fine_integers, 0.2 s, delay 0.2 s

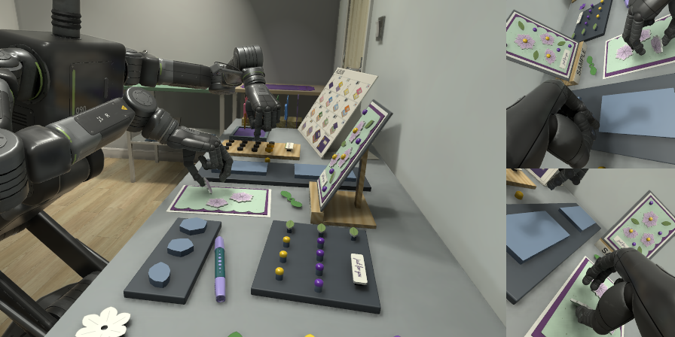R 466 -64 37, 28 10 -96, 87 41 29, 31, tips 15 21 123, 24 67 125, 7 66 125, -10 40 64, -22 39 57. L 514 127 93, 0 0 -100, -66 75 0, 0, tips 21 -44 80, 17 -48 124, 7 -44 74, -10 -40 66, -22 -39 60. Base. Camera 763 -785 325, -26 91 -32, 96 28 3
46576,-6434,3674,15821,24788,3562,3068,1539,2075,12340,2357,6670,12506,652,6615,12485,-984,4040,6393,-2182,3936,5691,51425,12663,9286,-10988,29401,-66,0,2072,-4444,8047,1724,-4752,12441,667,-4377,7403,-956,-4009,6632,-2239,-3859,5968,0,0,0

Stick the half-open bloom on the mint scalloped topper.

46572,-6434,3675,15820,24787,3565,2908,1545,2361,12397,2355,6683,12505,651,6703,12482,-984,4033,6584,-2082,3946,5945,51413,12646,9296,-10982,29400,-72,0,2067,-4452,8053,1722,-4661,12442,669,-4379,7408,-981,-3931,6690,-2238,-3832,5952,-11,-15,-2
